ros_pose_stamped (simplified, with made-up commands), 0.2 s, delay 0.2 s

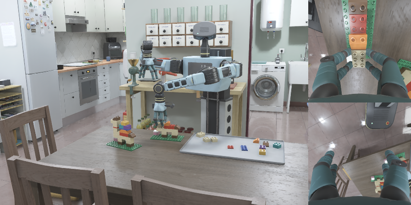R 292 -319 334, 0 0 -100, 0 100 0, 112, tips 19 -66 131, 19 66 131, -19 66 131, -19 -66 131. L 513 -17 93, -2 -1 -100, 92 38 -2, 24, tips 18 18 130, 19 -22 131, -19 -22 131, -19 19 130. Camera 1879 1183 609, -72 -66 -21, -67 74 -2
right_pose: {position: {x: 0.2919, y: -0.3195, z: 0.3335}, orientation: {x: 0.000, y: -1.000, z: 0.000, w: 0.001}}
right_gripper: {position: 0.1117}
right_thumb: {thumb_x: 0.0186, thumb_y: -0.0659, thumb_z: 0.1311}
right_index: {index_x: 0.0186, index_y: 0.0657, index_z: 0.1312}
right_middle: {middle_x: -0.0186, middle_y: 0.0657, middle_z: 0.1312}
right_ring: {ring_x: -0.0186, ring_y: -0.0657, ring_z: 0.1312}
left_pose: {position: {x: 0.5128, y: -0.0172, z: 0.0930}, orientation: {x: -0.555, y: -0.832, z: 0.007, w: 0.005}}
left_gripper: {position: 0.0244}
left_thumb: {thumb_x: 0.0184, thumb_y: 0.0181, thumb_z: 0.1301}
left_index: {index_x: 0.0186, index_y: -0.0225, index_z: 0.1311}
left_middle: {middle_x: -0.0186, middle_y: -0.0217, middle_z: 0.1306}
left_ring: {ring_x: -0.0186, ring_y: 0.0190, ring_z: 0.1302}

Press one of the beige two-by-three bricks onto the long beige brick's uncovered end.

right_pose: {position: {x: 0.2919, y: -0.3193, z: 0.3336}, orientation: {x: 0.000, y: -1.000, z: 0.000, w: 0.001}}
right_thumb: {thumb_x: 0.0186, thumb_y: -0.0658, thumb_z: 0.1312}
left_pose: {position: {x: 0.5118, y: -0.0160, z: 0.0857}, orientation: {x: -0.554, y: -0.832, z: 0.006, w: 0.004}}
left_gripper: {position: 0.0094}
left_thumb: {thumb_x: 0.0184, thumb_y: -0.0099, thumb_z: 0.1155}
left_index: {index_x: 0.0186, index_y: 0.0224, index_z: 0.1021}
left_middle: {middle_x: -0.0186, middle_y: 0.0212, middle_z: 0.1027}
left_ring: {ring_x: -0.0186, ring_y: -0.0210, ring_z: 0.1051}
